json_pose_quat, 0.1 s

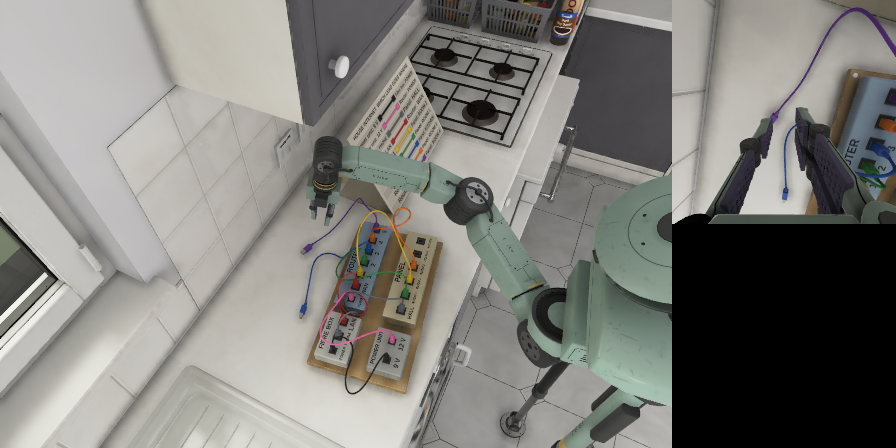R 845 -174 131, 16 -3 -99, -97 -17 -16, 26. Base. Camera 456 606 1197, 25 -56 -79, -94 -34 -6
{"arm": {"position": [0.845, -0.174, 0.131], "rotation": [0.041, -0.761, 0.643, -0.073], "gripper": 0.026}, "base": [0.000, 0.000, 0.000]}

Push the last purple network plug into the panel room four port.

{"arm": {"position": [0.855, -0.168, 0.111], "rotation": [0.061, -0.694, 0.717, -0.024]}}
